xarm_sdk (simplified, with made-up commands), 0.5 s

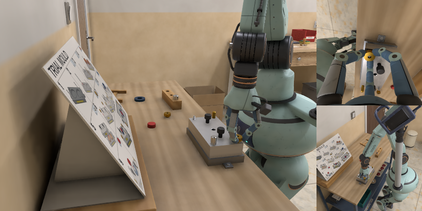R 216 253 78, 0 0 -100, 94 -34 0, 20, tips 0 -18 146, 17 7 146, -13 10 146. Base. Camera 562 871 428, -17 -92 -36, -98 18 0
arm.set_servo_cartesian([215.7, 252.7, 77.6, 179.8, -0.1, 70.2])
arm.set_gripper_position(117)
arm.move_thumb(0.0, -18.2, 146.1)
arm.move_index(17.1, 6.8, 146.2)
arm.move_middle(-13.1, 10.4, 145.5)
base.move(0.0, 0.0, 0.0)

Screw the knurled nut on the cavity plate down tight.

arm.set_servo_cartesian([216.5, 253.2, 77.9, 179.9, -0.1, 35.5])
arm.set_gripper_position(22)
arm.move_thumb(0.0, 8.1, 130.0)
arm.move_index(-18.1, -4.7, 122.1)
arm.move_middle(13.0, -12.4, 122.2)
base.move(0.1, -0.1, 0.0)
